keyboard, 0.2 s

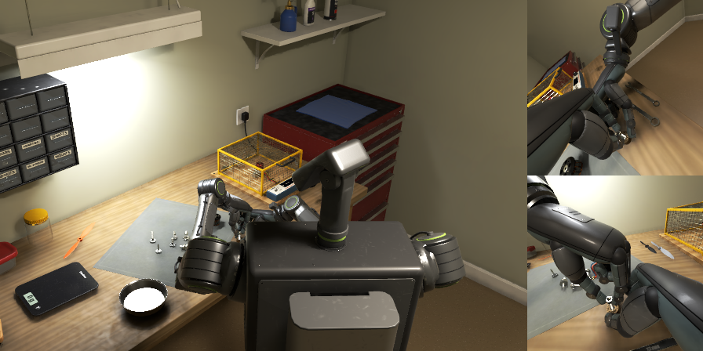R -41 1195 1603, -58 72 -38, -55 0 84, 9, tips 18 37 148, 19 76 149, 8 53 75, -12 51 67, -26 50 61. L -46 1165 1601, 0 100 0, -75 0 -66, 1, tips 18 -41 148, 19 -68 150, 8 -52 81, -12 -49 72, -26 -48 64. Camera 2075, 2 50 87, 100 -4 0

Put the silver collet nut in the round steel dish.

R> x9 L> a1 q11 x1 thumb 1 -2 -1 index 0 1 -1 ring 0 0 -1
